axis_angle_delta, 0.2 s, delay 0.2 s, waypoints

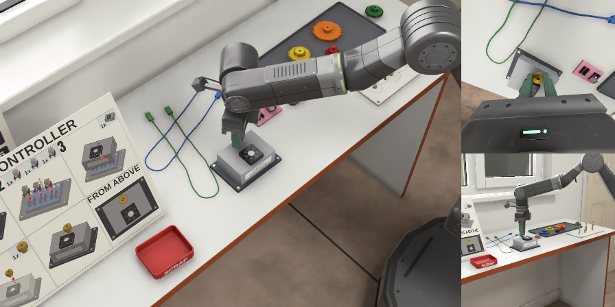R 618 327 811, 0 0 -100, 40 -92 0, 20. Camera 64 1062 1980, 37 -47 -80, -79 -61 0

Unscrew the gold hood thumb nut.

position: 0.0 0.0 0.3; rotation: 0.39 -0.32 0.86 0.6; gripper: 3.0
